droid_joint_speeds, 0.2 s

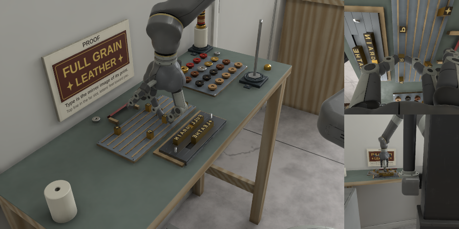R joints -30 35 15 99 -28 53 24, 500 379 52, 6 2 -100, 97 23 6, 11, tips 0 -19 175, 30 110 169, 0 15 178, -30 110 169. Torso joints 803. Base. Camera -170 885 631, 64 -51 -57, -64 -77 -3

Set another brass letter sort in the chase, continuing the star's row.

[-0.10, -0.27, 0.01, 0.23, -0.02, -0.03, 0.12, 1.00, 0.000, 0.000, 0.000, 0.000, -0.013, 0.009, 0.000, 0.000, 0.000, 0.000, -0.024, 0.018, 0.000, 0.000, 0.000, 0.00]
